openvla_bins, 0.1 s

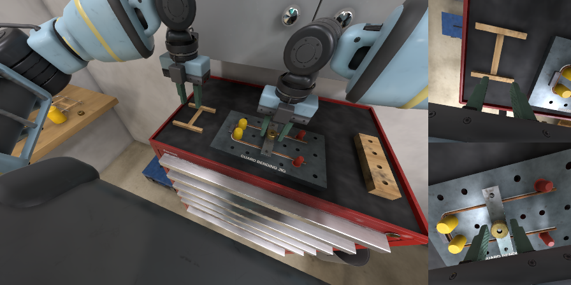R 161 -25 395, 0 64 77, 91 32 -26, 37. L -68 -122 420, 0 63 78, 91 32 -26, 38. Base. Camera 342, 0 -63 -77

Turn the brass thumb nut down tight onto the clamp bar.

128 128 128 128 123 123 87 128 128 128 128 128 128 88 128 128 128
